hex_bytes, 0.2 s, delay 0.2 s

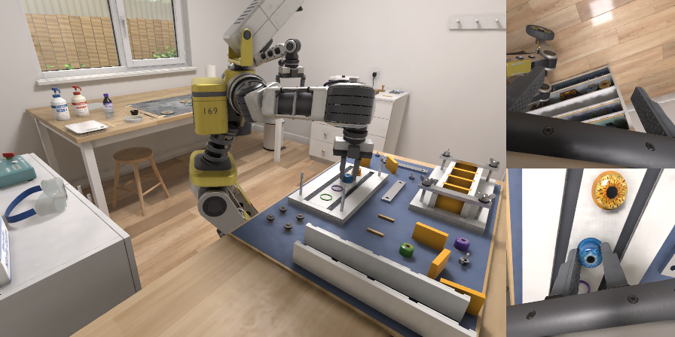R 305 404 812, 0 100 0, 97 0 -23, 26. L 179 252 1402, 0 100 0, 96 0 27, 110. Base. Camera 452, 0 42 91, 100 -1 0

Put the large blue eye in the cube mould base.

800800800800800800A91800800800800800800000800800800
